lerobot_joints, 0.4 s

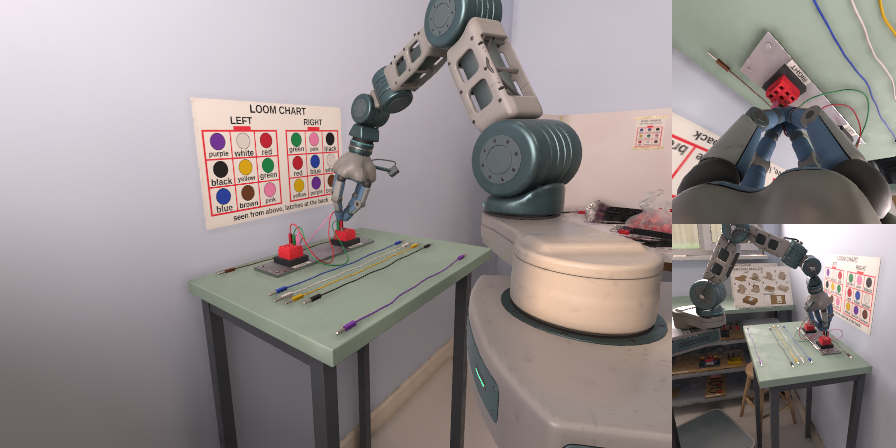R joints 82 -32 22 100 -14 42 -100, 427 -470 945, 29 -7 -95, 47 88 8, 0, tips 0 -6 160, 8 0 160, 0 11 161, -12 0 161. Torso joints 578. Base. Camera 239 434 1120, 22 -95 -22, -98 -22 -4
{"j1.pos": 81.9, "j2.pos": -32.2, "j3.pos": 22.4, "j4.pos": 100.5, "j5.pos": -13.8, "j6.pos": 41.8, "j7.pos": -100.3, "grip.pos": 0, "thumb_x.pos": 0.0, "thumb_y.pos": -6.4, "thumb_z.pos": 159.8, "index_x.pos": 8.5, "index_y.pos": 0.0, "index_z.pos": 160.0, "middle_x.pos": 0.0, "middle_y.pos": 11.3, "middle_z.pos": 160.7, "ring_x.pos": -11.9, "ring_y.pos": 0.0, "ring_z.pos": 161.3, "t1.pos": 578.0, "forward.pos": 0.0, "left.pos": 0.0, "turn_left.pos": 0.0}

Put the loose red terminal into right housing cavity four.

{"j1.pos": 81.8, "j2.pos": -32.0, "j3.pos": 23.6, "j4.pos": 100.4, "j5.pos": -13.5, "j6.pos": 40.8, "j7.pos": -100.7, "grip.pos": 0, "thumb_x.pos": 0.0, "thumb_y.pos": -8.9, "thumb_z.pos": 156.8, "index_x.pos": 7.7, "index_y.pos": 0.0, "index_z.pos": 156.0, "middle_x.pos": 0.0, "middle_y.pos": 8.3, "middle_z.pos": 155.7, "ring_x.pos": -7.9, "ring_y.pos": 0.0, "ring_z.pos": 155.8, "t1.pos": 578.0, "forward.pos": 0.0, "left.pos": 0.0, "turn_left.pos": 0.0}
